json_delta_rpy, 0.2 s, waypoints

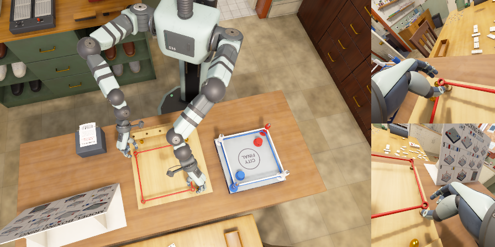R 621 -42 68, 8 43 -90, 98 -19 0, 20, tips 13 17 104, 13 62 105, 6 37 63, -8 34 55. L 672 275 70, 33 -6 -94, -18 -98 0, 33, tips 13 -16 105, 20 -62 105, 5 -63 105, -8 -34 55. Base. Camera 837 313 1137, -37 -15 -92, -36 93 -1

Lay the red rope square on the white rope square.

{"right": {"position": {"x": 0.2, "y": 4.9, "z": -9.7}, "rotation": {"roll": 0.1, "pitch": -0.1, "yaw": 0.0}, "thumb": {"thumb_x": 0.2, "thumb_y": 0.0, "thumb_z": 0.1}, "index": {"index_x": 0.2, "index_y": 0.1, "index_z": 0.1}, "middle": {"middle_x": 0.0, "middle_y": 0.0, "middle_z": -0.7}, "ring": {"ring_x": 0.0, "ring_y": 0.1, "ring_z": 0.0}}, "left": {"position": {"x": 3.9, "y": -0.9, "z": -11.8}, "rotation": {"roll": 0.0, "pitch": 0.0, "yaw": -0.2}, "thumb": {"thumb_x": 0.0, "thumb_y": -0.3, "thumb_z": 0.0}, "index": {"index_x": 0.0, "index_y": -0.7, "index_z": 0.0}, "middle": {"middle_x": 0.2, "middle_y": 0.4, "middle_z": 0.0}, "ring": {"ring_x": 0.0, "ring_y": -0.3, "ring_z": -0.5}}}
